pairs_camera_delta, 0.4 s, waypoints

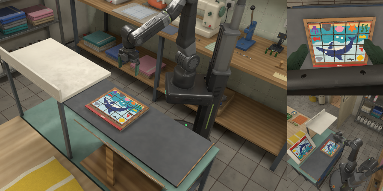R -88 -150 1509, -6 77 63, 80 42 -43, 110. Base. Camera 1081, 6 -77 -63

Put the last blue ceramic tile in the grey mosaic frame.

position x=+2 y=-4 z=-3 rotation rx=+0.1 ry=-0.1 rz=-0.3 grip=+1 | base forward=+0 left=+0 turn_left=+0.0
